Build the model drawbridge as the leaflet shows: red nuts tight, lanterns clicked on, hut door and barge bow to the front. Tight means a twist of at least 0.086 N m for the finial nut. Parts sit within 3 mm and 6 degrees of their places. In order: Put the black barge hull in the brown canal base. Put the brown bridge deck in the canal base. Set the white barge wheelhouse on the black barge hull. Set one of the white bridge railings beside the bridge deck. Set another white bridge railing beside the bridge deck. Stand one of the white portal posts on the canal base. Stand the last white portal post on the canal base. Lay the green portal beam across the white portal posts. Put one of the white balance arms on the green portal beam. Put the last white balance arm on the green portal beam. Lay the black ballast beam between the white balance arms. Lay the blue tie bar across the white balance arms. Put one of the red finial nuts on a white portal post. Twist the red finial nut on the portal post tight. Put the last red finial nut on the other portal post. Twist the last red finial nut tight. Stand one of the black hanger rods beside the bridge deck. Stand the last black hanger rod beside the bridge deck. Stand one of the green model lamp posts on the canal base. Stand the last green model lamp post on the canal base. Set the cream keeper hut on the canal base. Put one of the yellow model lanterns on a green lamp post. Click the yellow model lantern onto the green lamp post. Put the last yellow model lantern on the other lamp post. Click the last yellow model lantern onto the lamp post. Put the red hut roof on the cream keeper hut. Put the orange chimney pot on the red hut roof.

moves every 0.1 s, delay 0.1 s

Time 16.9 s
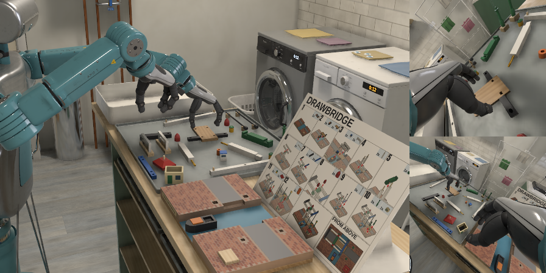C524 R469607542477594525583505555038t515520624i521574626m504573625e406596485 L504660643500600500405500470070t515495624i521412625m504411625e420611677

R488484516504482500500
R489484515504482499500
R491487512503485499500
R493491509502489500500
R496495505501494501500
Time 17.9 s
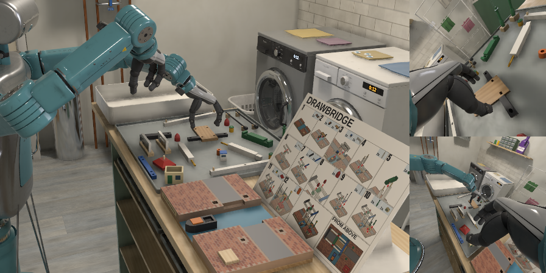C524 R463598550470593523559499581038t515520624i521574626m504573625e411592491 L504660643500600500405500470070t515495624i521412625m504411625e420611677

L499517500
L499518500
L500512500
L500506500
hold
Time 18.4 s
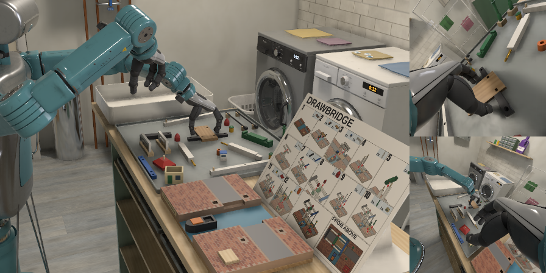C524 R463598550470593523559499580038t515520624i521574626m504573625e411592491 L504666643500600500405500470070t515495624i521412625m504411625e420615678

hold
Lt500494500i500506500m500505500
hold
Lt500494500i500506500m500505500
Lt500495500i500505500m500505500
Lt500496500i500505500m500505500
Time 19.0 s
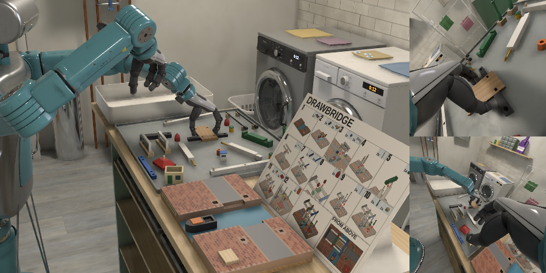C524 R463598550470593523559499580038t515520624i521574626m504573625e411592491 L504666643500600500405500470059t515490624i521417625m504415625e420615678

Lt500496500i500505500m500505500
Lt500501500i500499500m500505500
Lt500497500i500501500m500501500
Lt500489499i500506499m500502499
Lt501481498i500511499m500504499
L500497500t501481498i500512499m500506499
